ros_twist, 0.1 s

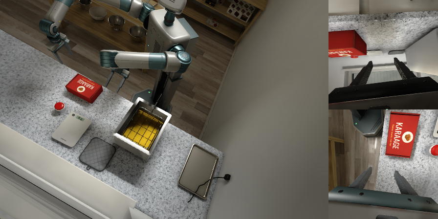R 683 -246 214, -7 -5 -100, 83 55 -8, 84. L 478 57 136, 74 53 -42, -61 79 -6, 80. Base. Camera 677 741 1214, -38 -30 -87, -85 49 20

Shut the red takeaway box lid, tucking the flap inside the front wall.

finished: true
